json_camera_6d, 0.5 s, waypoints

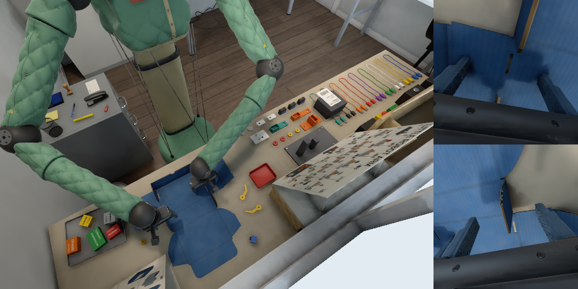R -218 327 931, 17 42 89, -86 51 -8, 86. L -56 198 1063, 4 49 87, -87 44 -21, 103. Base. Camera 1033, -4 -49 -87
{"right": {"position": [-0.218, 0.327, 0.931], "rotation": [0.483, 0.751, -0.450, -0.859, 0.507, -0.076], "gripper": 0.086}, "left": {"position": [-0.056, 0.198, 1.063], "rotation": [0.484, 0.750, -0.451, -0.874, 0.441, -0.206], "gripper": 0.103}, "base": [0.000, 0.000, 0.000]}

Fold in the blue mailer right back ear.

{"right": {"position": [-0.218, 0.333, 0.937], "rotation": [0.494, 0.811, -0.314, -0.867, 0.489, -0.100], "gripper": 0.046}, "left": {"position": [-0.057, 0.190, 1.051], "rotation": [0.484, 0.750, -0.450, -0.874, 0.441, -0.205], "gripper": 0.063}, "base": [0.000, 0.000, 0.001]}
